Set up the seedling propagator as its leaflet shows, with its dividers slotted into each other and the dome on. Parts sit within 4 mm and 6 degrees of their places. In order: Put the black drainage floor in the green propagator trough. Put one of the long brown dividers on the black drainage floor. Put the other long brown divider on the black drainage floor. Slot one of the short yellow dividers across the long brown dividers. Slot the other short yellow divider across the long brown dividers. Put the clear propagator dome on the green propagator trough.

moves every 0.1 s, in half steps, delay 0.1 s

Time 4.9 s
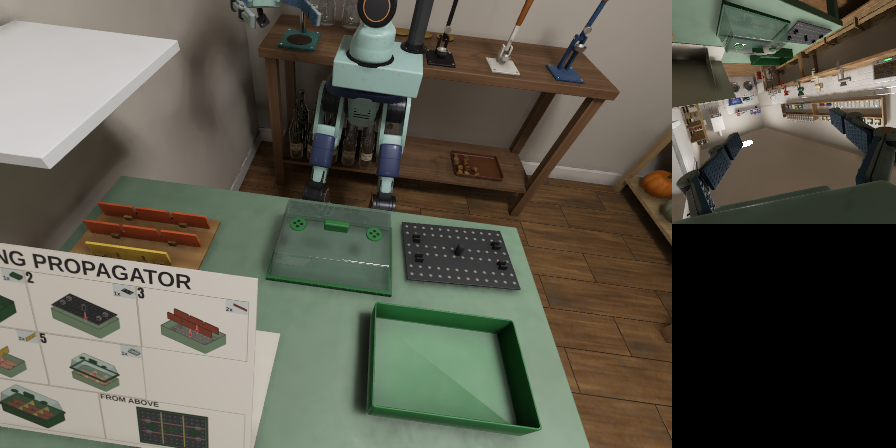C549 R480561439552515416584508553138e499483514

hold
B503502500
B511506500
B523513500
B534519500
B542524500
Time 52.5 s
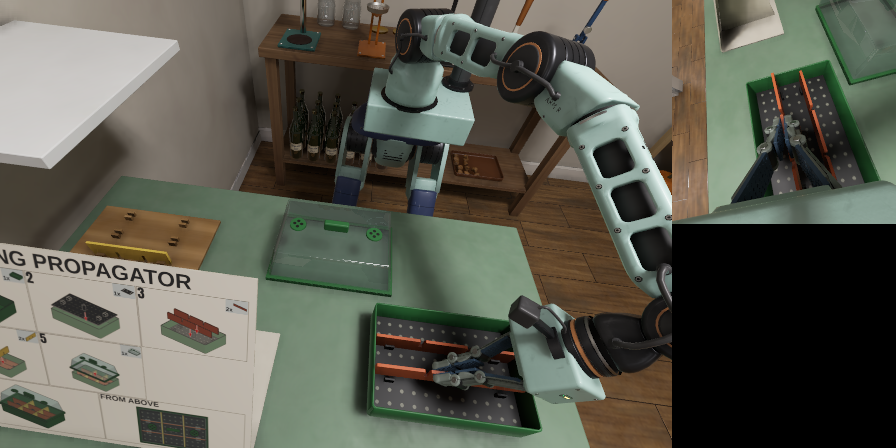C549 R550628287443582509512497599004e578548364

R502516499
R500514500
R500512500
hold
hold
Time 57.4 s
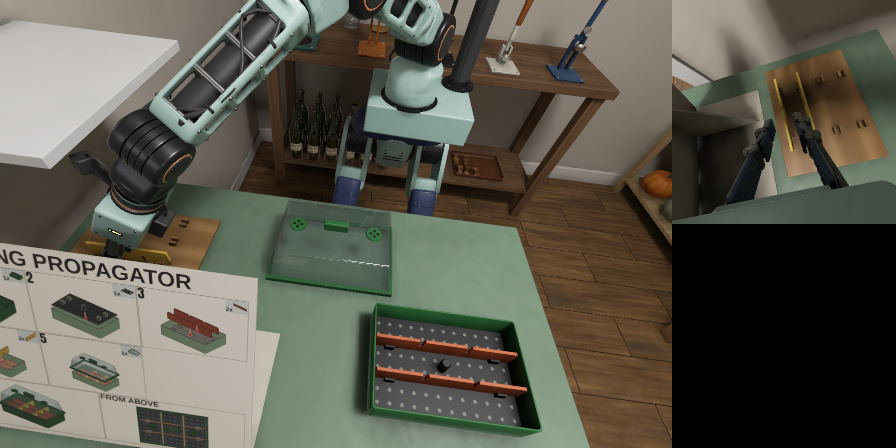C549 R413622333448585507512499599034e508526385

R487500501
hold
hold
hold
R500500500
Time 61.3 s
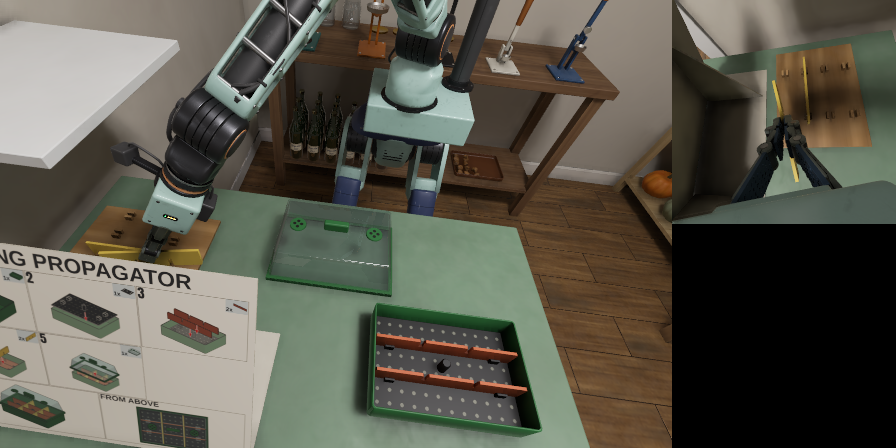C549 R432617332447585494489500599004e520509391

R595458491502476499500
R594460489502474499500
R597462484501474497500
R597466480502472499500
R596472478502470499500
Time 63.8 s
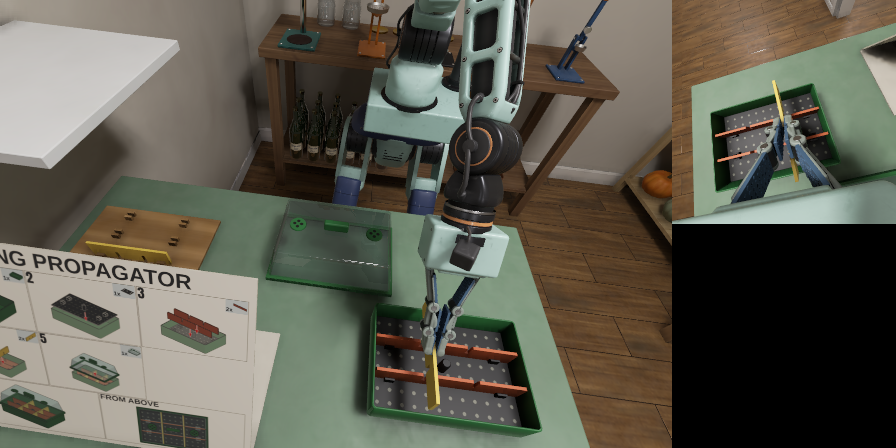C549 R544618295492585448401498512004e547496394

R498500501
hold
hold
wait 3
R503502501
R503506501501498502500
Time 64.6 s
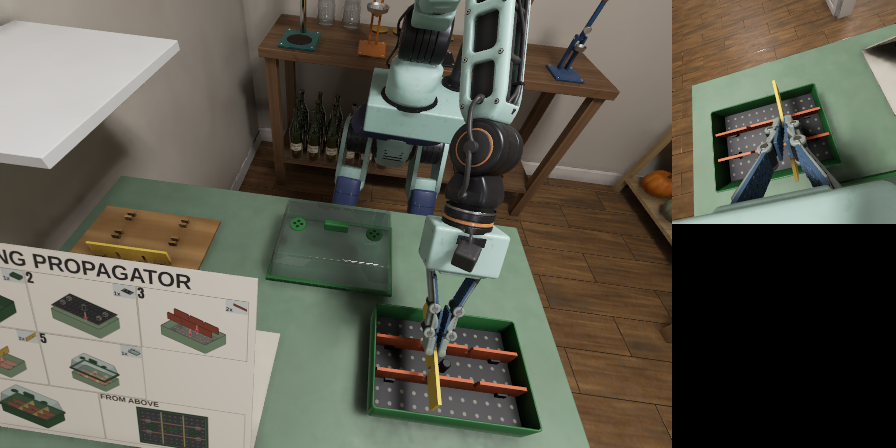C549 R544618295492585448401498512004e547496394

R503510501
R502512499502500499500
R502514499
R500514500
R500512500
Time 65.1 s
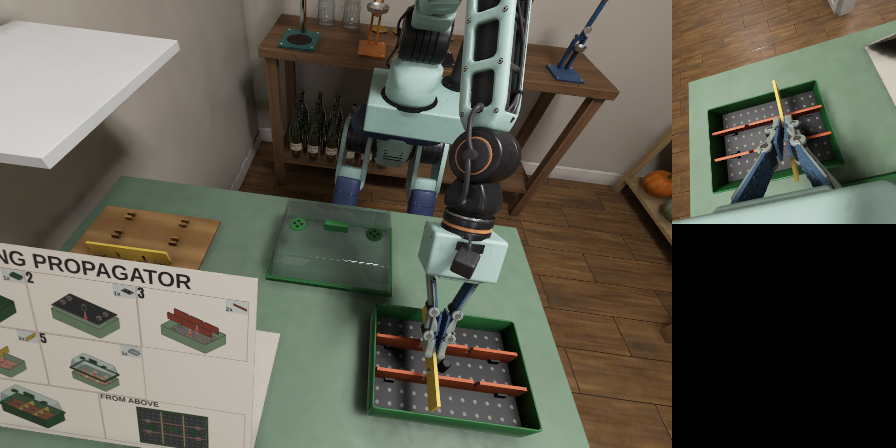C549 R545621295492586449401498511004e548497393

R500512500
R500512500
R500514500
R500514500
R500514500
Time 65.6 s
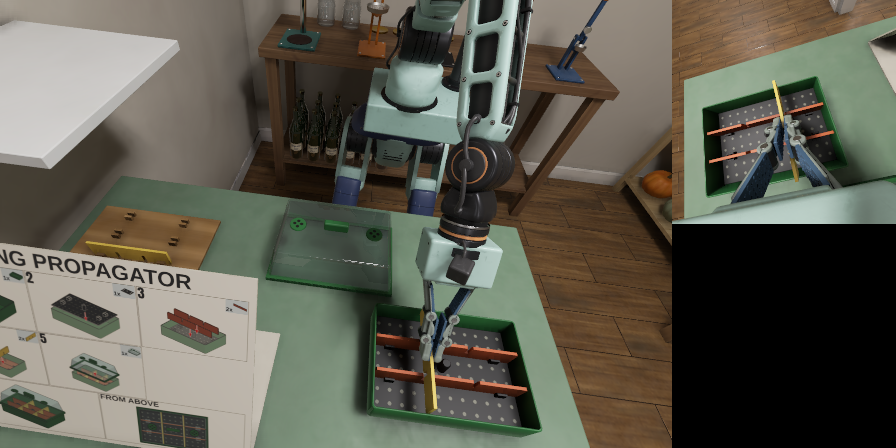C549 R545625295492586449401498511004e549499391

R500514500
R500518500
R500520500
R500518500
R500518500
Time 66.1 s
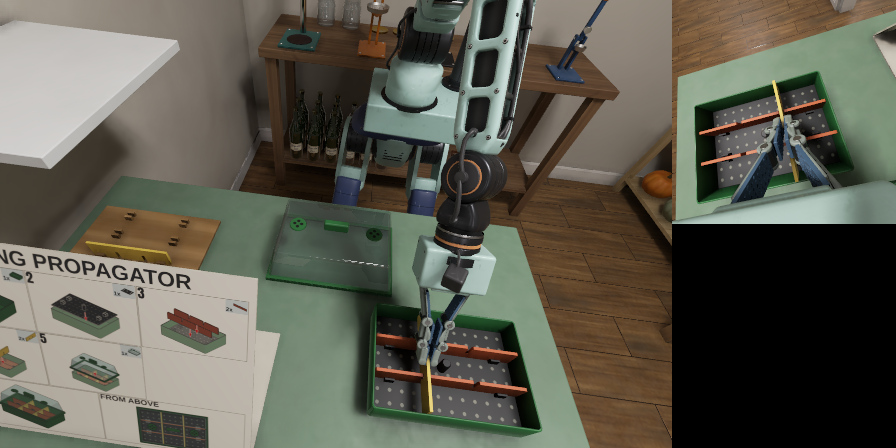C549 R545629295493586449401498511004e552501388

R500518500
R502516499
R500512500
hold
R500504500
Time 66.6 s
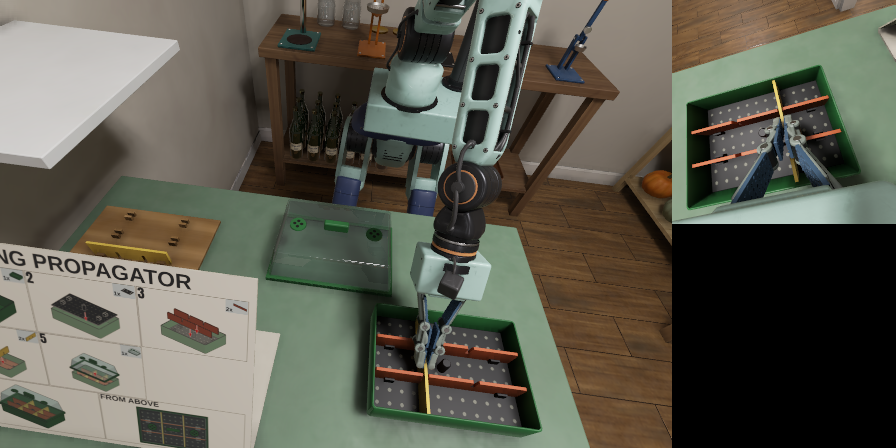C549 R545633296492586449401498511004e555503385

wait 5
R500504500500500500512
hold
hold
hold
hold
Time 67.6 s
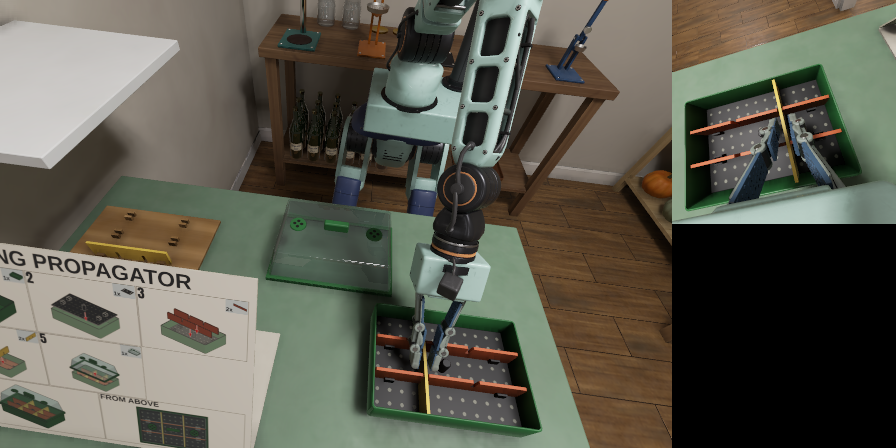C549 R545634296492586449401498511018e555503385

hold
R500486500
R498472501
R489460504500502500500
R478456509500508500500
R457462517500516500500
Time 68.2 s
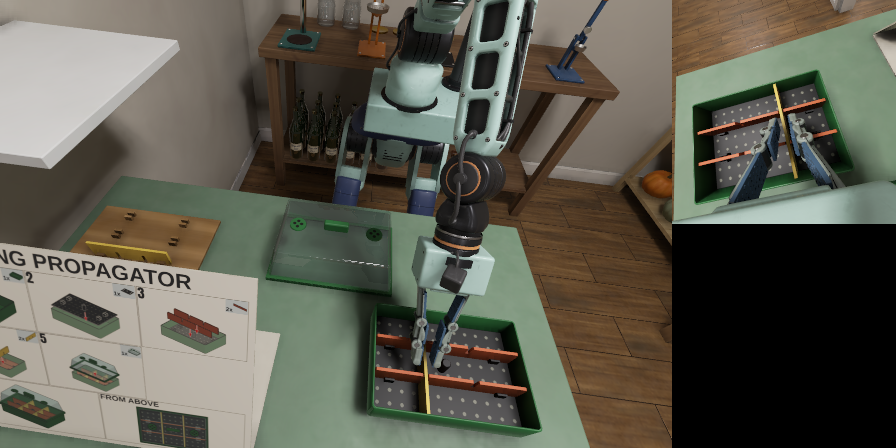C549 R544628296492586449401498512018e552500388

R434468523498522501500
R415476529497528499500e488482524
R404482535497532499500
R398488537498534501500
R402490535498534501504
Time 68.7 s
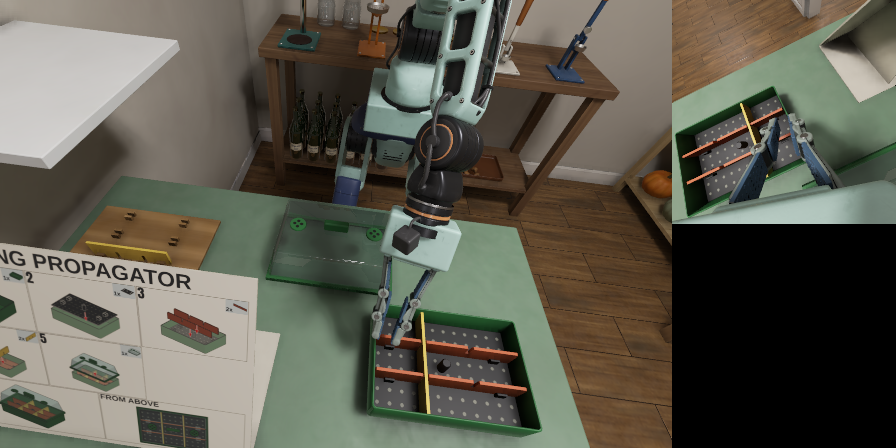C549 R525620303481585451406499534018e549495395

R400492536498534501500
R398494537500534500506
R400498536500534500500
R398500537498534501503
R401500538499534503500
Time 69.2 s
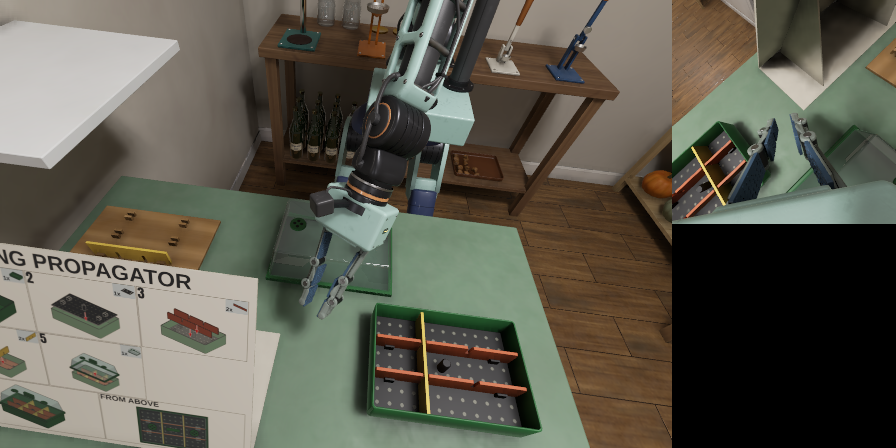C549 R498618313466584458421499562024e547494396

R399500539499534503500
R399504539499534503500
R400506536498534501505e471518485
R401506538499534503500e466520485
R397506539499534503500
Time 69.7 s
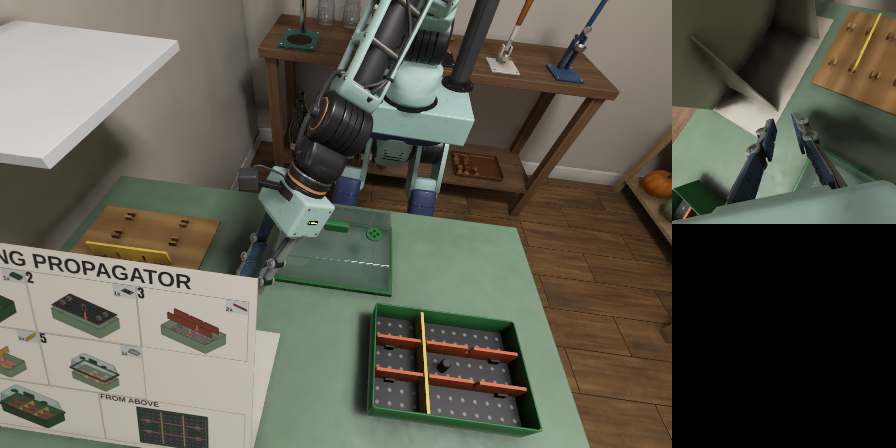C549 R473619322455583469442499582029e541498393

R403506537499534503500
R399506539499534503500
R397506539499534503500
R399504539499534503500
R403504537499534503500
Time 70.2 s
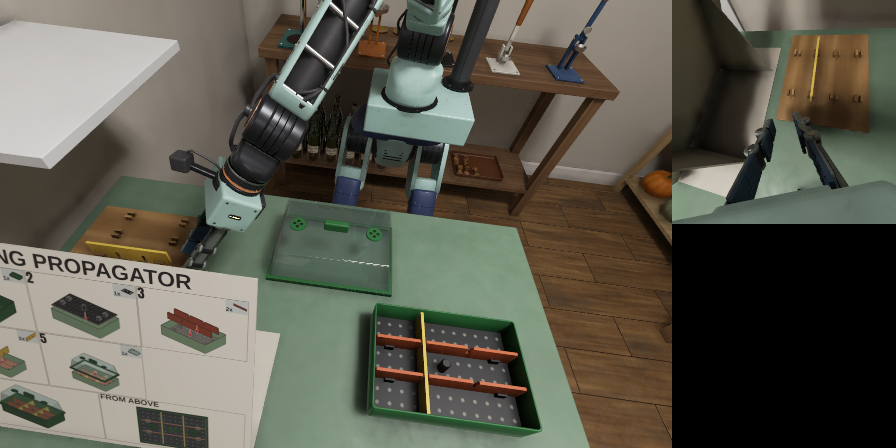C549 R443621333445582486474499597033e530505389

R407504536499532503500
R411502536499530503500
R420500533499526503500
R438498524499520503500
R461500515499514503500
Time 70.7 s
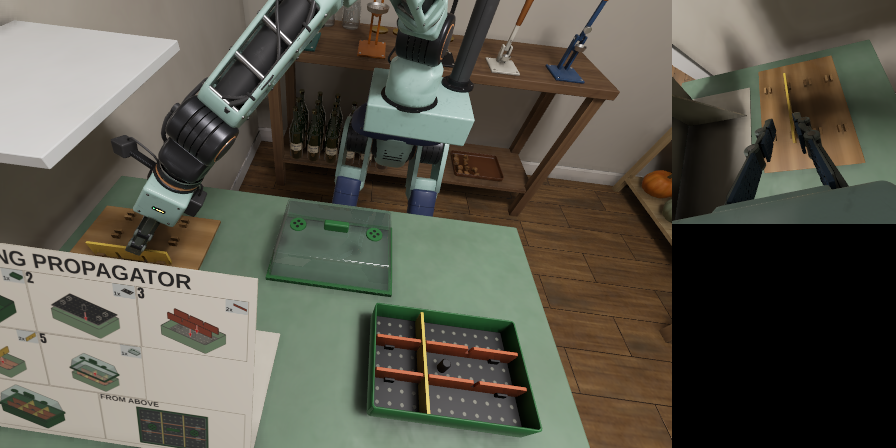C549 R418622343442581502504500600033e517516386

R478500509499508503500
R489500504
R494500502500502500500
hold
hold
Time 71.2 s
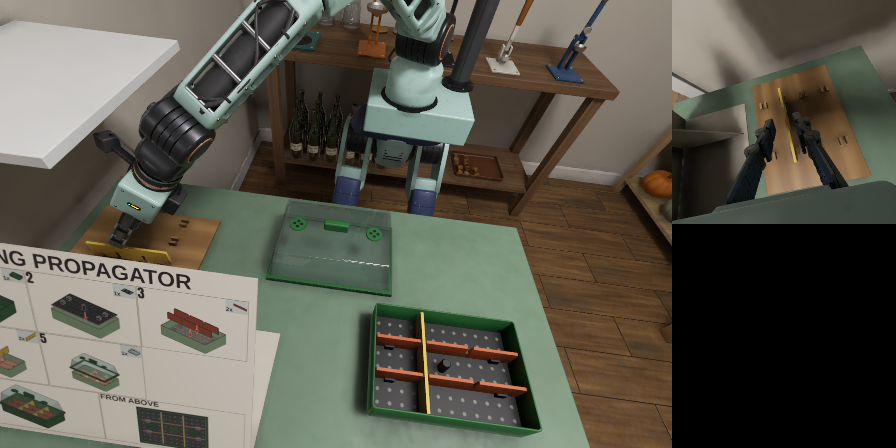C549 R412622345441581506511500599033e514519386

hold
hold
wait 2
R496514501
R490528502
R486538503
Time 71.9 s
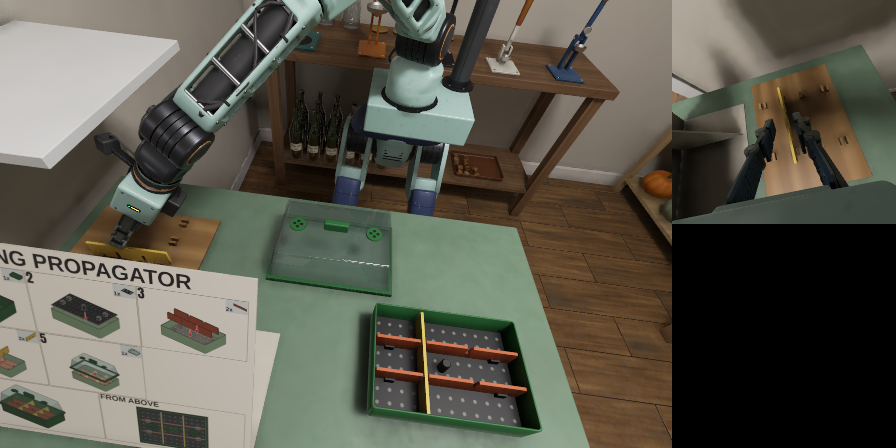C549 R412624346442581506511500599033e514520385

R486540503
R487536501
R489532500
R492524501
R493518503
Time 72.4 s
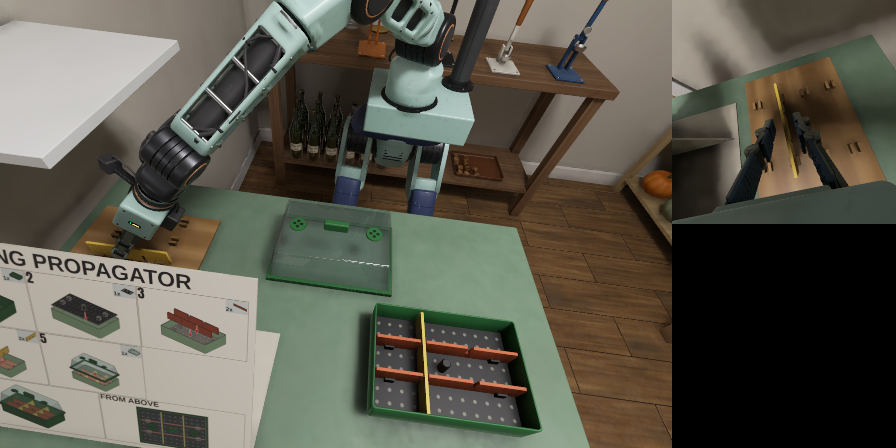C549 R408633346442581507511500599033e510527383

R496510501
R500504500
hold
hold
R500500500500500500467
hold
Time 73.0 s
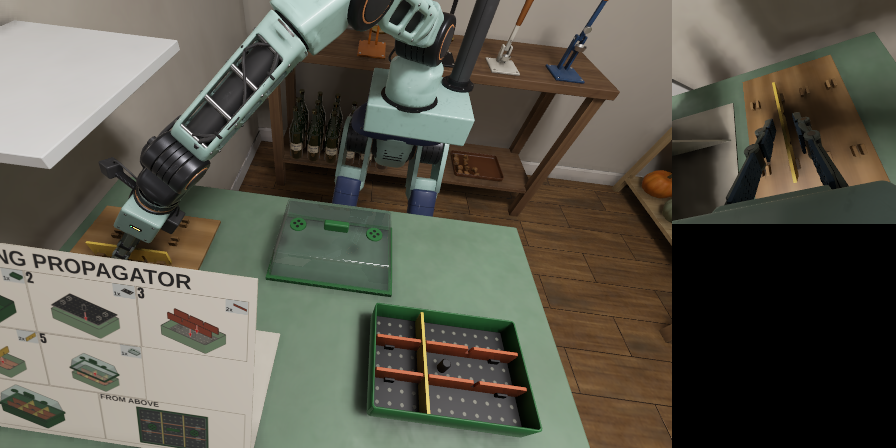C549 R408635346442581506511500599033e509529383

hold
hold
hold
hold
hold
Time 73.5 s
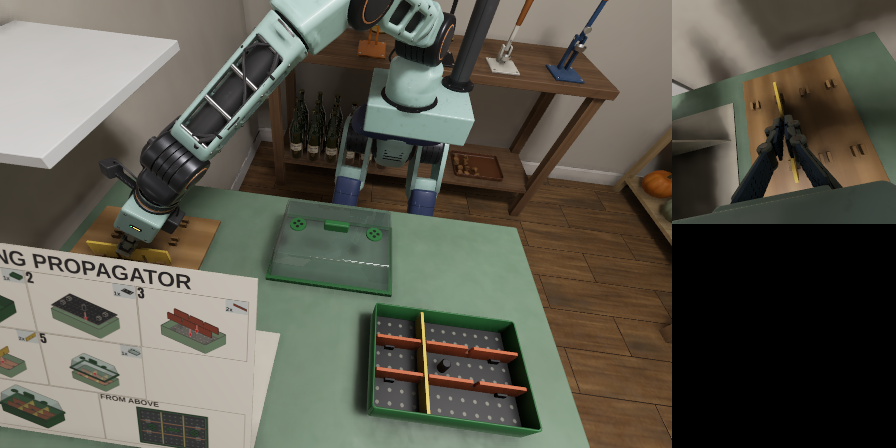C549 R408635346442581506511500599004e509529383

hold
R500490500
R504478499500498500500e499484509
R515468494500494500500e509470512
R531462490500490500500e523458510
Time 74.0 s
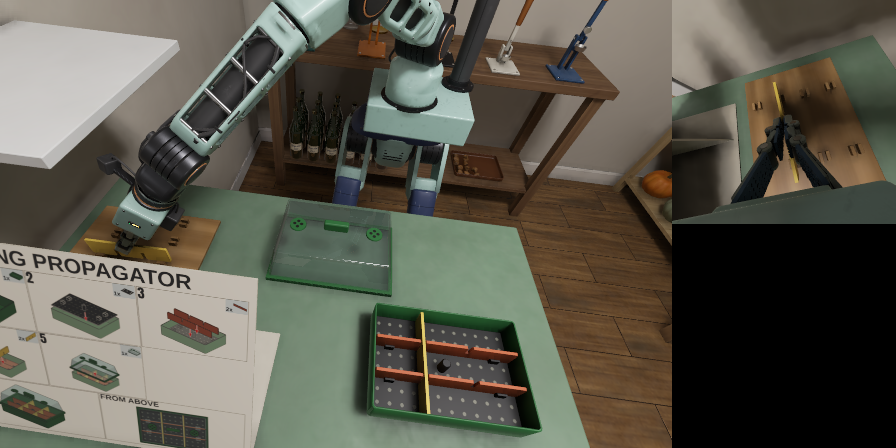C549 R408632346442581506510500599004e509527384

R557458480502484499500e540446508
R576456475502478499500e552438512
R588456473500474500500e560434516
R592458473500472500500e558436523
R596458472502470499500e556438530
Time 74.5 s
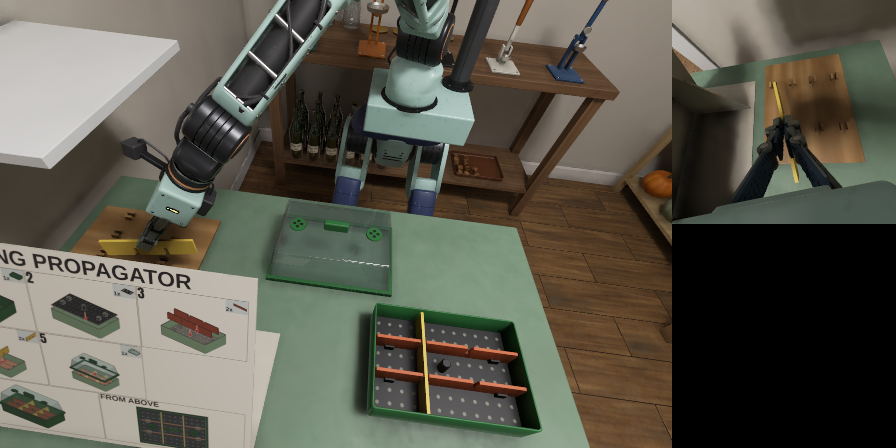C549 R426621340441581494491500600004e521512387

R598460471502468499500e553442533
R599462473502466499500e549446539
R600464475502466499500e544450541
R600468475502466499500
R601470472502466499500
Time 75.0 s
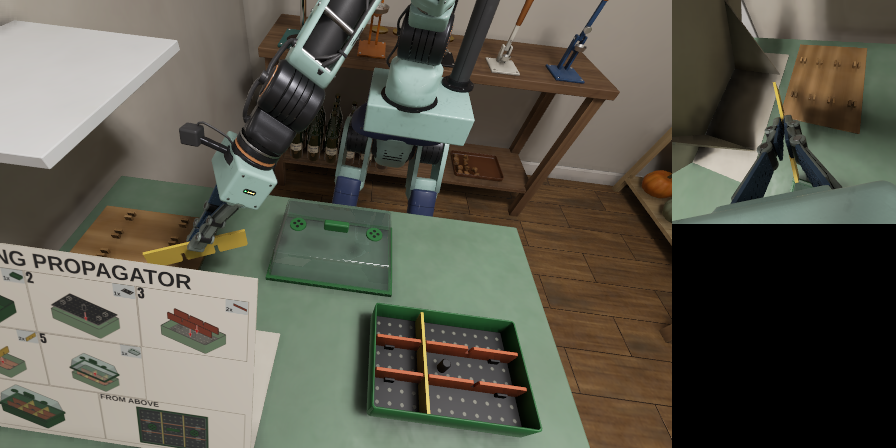C549 R453610333445581477461499592004e536497396

R603476471502464499500
R601482474502464499500
R603486473500466500500
R606490470500466500500
R606496468500468500500
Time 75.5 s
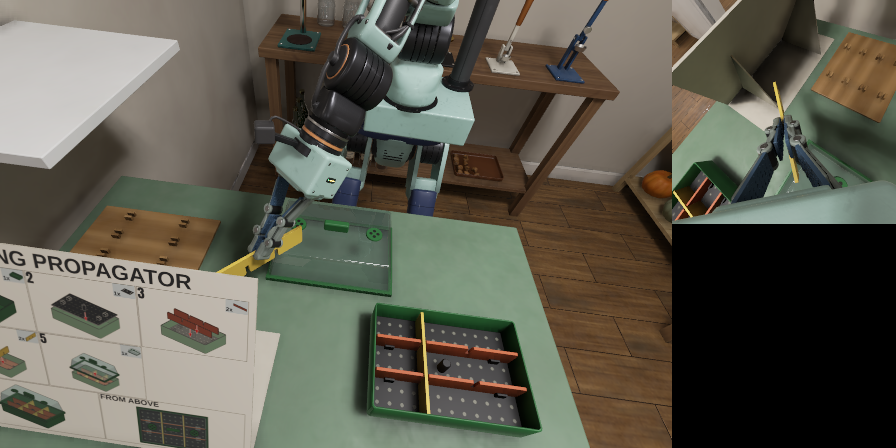C549 R481604326455581461433499574004e546488406

R603502467502468499500
R603506467502470499500
R603508467500470500500
R604512464499472498500
R600516464500474500500
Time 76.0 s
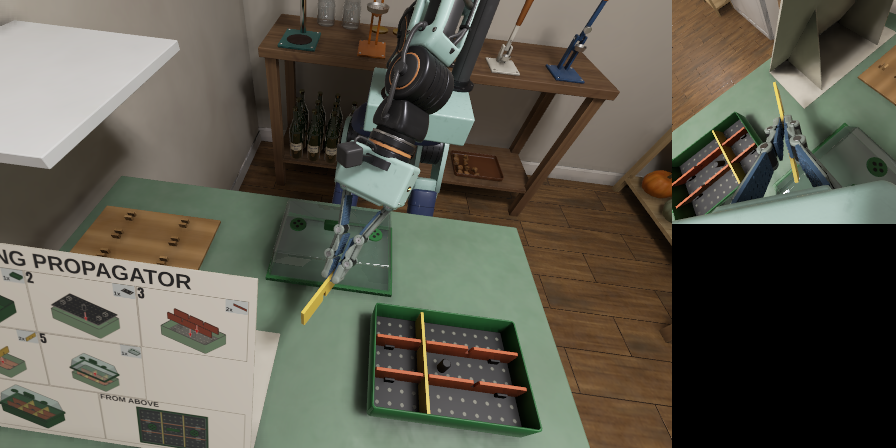C549 R509605317468581451414498551004e554485409

R601518461500474500500
R602520463500476500500
R599522462499476498500
R598526460499478498500
R597526458500478500500
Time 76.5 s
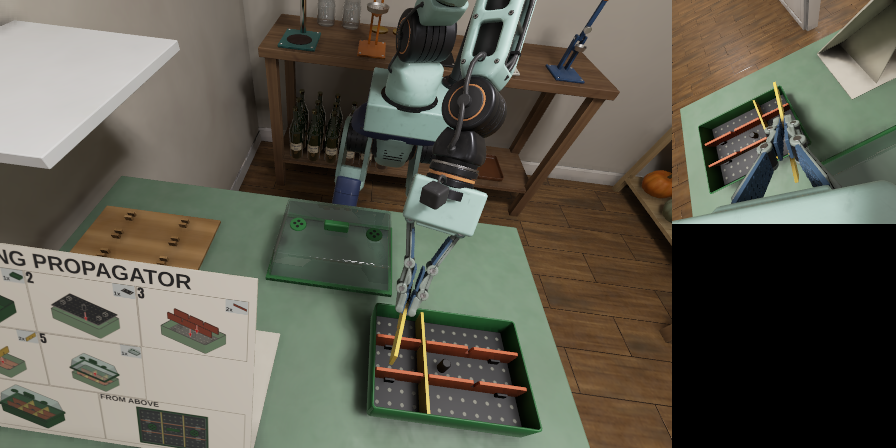C549 R534610307479581445405498533004e563488404

R598526460500480500500
R592526460500482500500
R581524465500484500500
R561518474500486500500
R540510482
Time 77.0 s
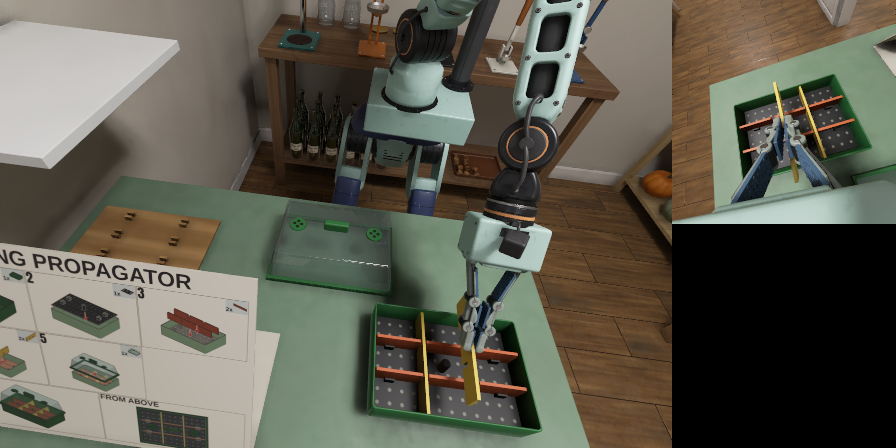C549 R560618296489581443401497514004e571495397

R522506490499496498500
R511504496
R504502499
R502500499500498500500
hold
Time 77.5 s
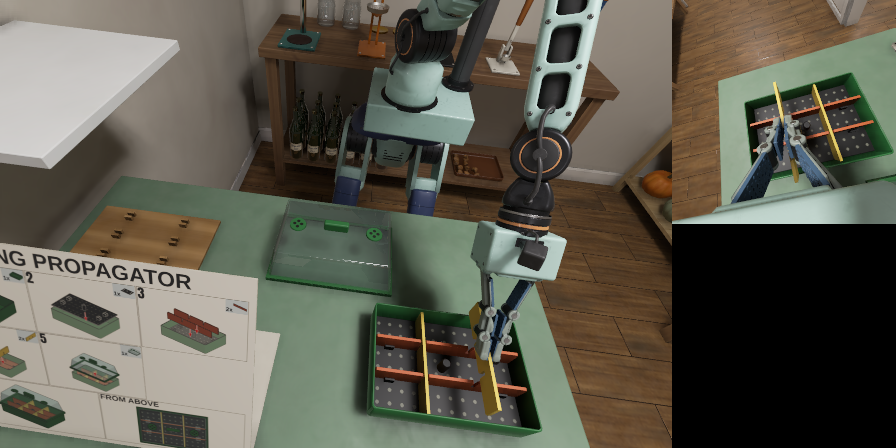C549 R565619294492581442401498512004e573497395

hold
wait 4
R499502498
R499504496501502502500
R499504496
R499506498
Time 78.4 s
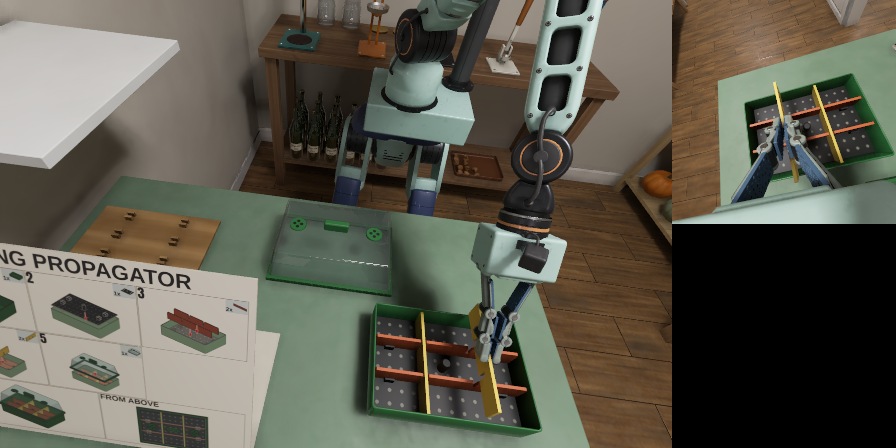C549 R565619294491581443401497511004e573497394

R497510499
R499512498
R502512499
R502512499
R500512500
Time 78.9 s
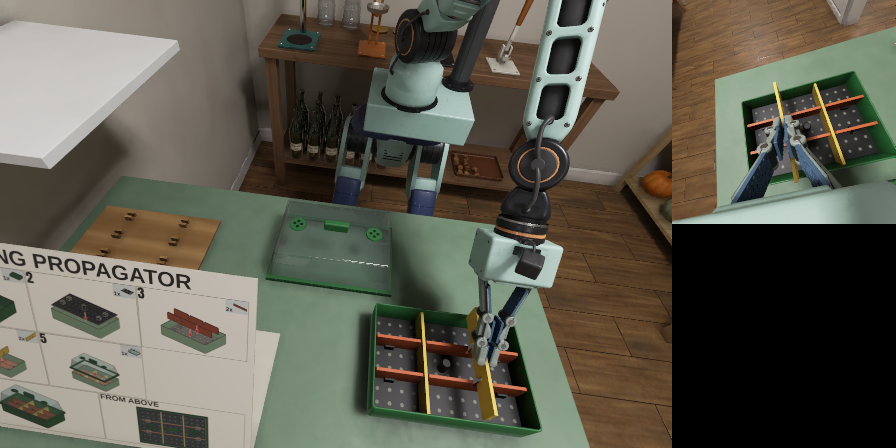C549 R565622293491581443401497512004e574499393

R498512501
R500514500
R502514499
R500516500
R498518501
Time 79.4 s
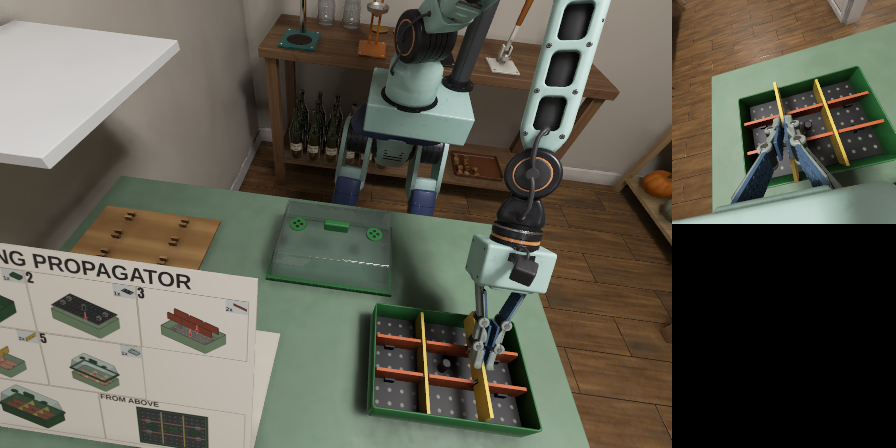C549 R565626293491581443401497512004e577501391

R500518500
R502520499
R500520500e525518493
R500518500e524518495
R500516500e519514495
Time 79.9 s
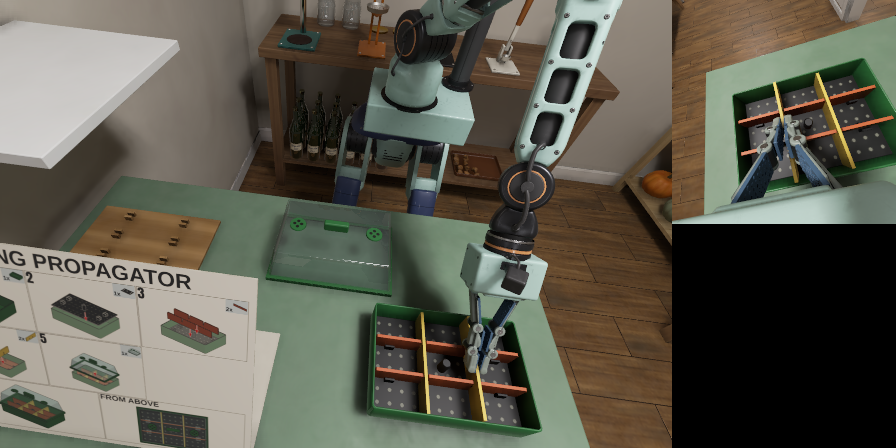C549 R564631293491582443401497512004e582505389

R500512500e513510495
Re507506497
R500504500
hold
hold
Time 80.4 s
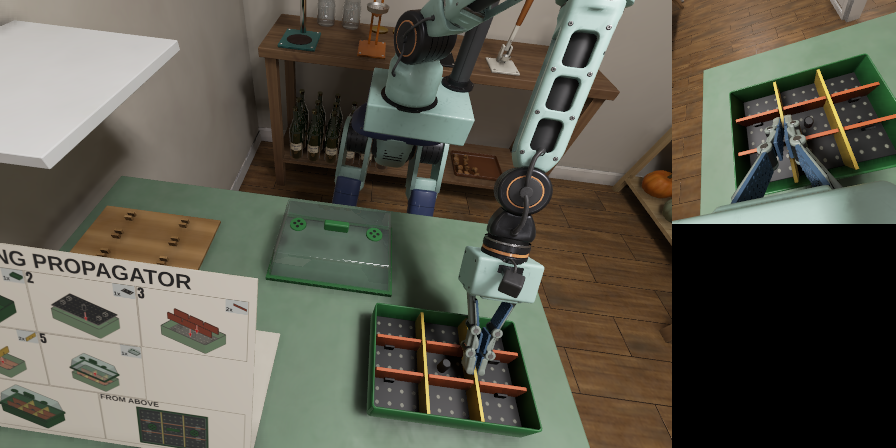C549 R564633293491581443401497512004e584507388

hold
hold
hold
R500504500500500500512
hold
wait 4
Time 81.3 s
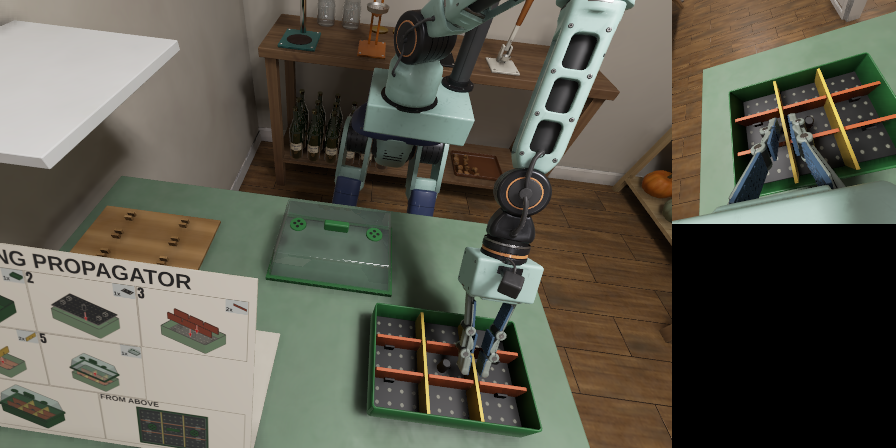C549 R565633293491581443401497512018e584508388

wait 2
R500486500
R498472501
R494462507
R488460513502500499500
R475462529504500499500
